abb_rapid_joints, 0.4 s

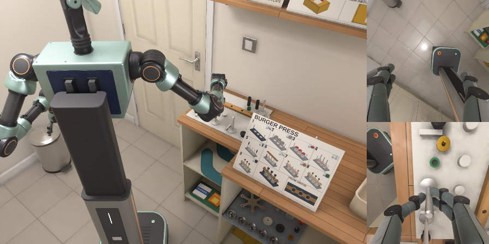R joints 0 44 80 44 -83 25, 407 -521 73, 0 0 -100, 85 -53 0, 7, tips 0 -13 146, 12 12 147, -12 12 147. L joints -39 26 138 20 -95 109, 214 282 127, 0 0 -100, 0 -100 0, 126, tips 0 75 145, 12 -74 147, -12 -74 147. Torso joints 931. Base. Camera -929 -390 1203, 75 3 -66, 2 -100 -3
T_ROB_R: MoveAbsJ [0.3,43.9,79.6,44.3,-82.8,24.7], vmax, fine, tool0;
T_ROB_R: g_MoveTo 7.3;
T_ROB_R: Set_thumb [0.0,-12.6,145.7];
T_ROB_R: Set_index [11.5,12.0,147.2];
T_ROB_R: Set_middle [-11.5,11.8,147.0];
T_ROB_L: MoveAbsJ [-39.4,25.7,138.4,19.7,-95.5,109.0], vmax, fine, tool0;
T_ROB_L: g_MoveTo 126.1;
T_ROB_L: Set_thumb [0.0,75.1,145.4];
T_ROB_L: Set_index [11.5,-74.1,146.5];
T_ROB_L: Set_middle [-11.5,-74.1,146.5];
Set_torso [931.0];
Set_base [0.0,0.0,0.0];

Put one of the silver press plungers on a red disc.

T_ROB_R: MoveAbsJ [0.3,43.9,79.8,44.2,-82.9,24.8], vmax, fine, tool0;
T_ROB_R: g_MoveTo 0.0;
T_ROB_R: Set_thumb [0.0,-7.7,144.3];
T_ROB_R: Set_index [11.5,6.4,145.8];
T_ROB_R: Set_middle [-11.5,6.6,146.1];
